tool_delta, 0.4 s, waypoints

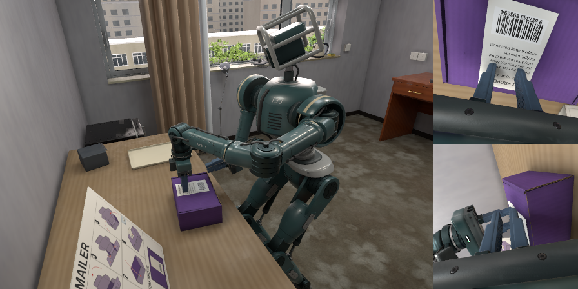R -49 528 893, -94 25 -24, 25 97 5, 12. L -139 552 806, -2 100 -1, 24 0 -97, 29. Base. Camera 1437, -2 43 90, 100 4 0

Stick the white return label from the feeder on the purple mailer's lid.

R586462527471502500500 L510499494501501500499 B500500500
